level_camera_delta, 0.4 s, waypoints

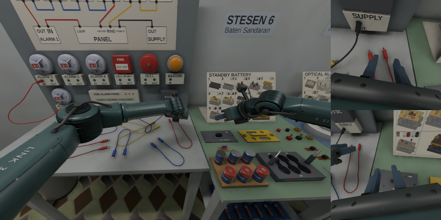R 260 307 442, -25 71 66, 94 0 35, 28. L 67 369 534, 13 71 69, 98 1 -19, 37. Base. Head -2 31. Camera 427, 0 52 85, 100 0 0

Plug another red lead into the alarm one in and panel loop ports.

R500500500 L508544535501498500501 B500500500
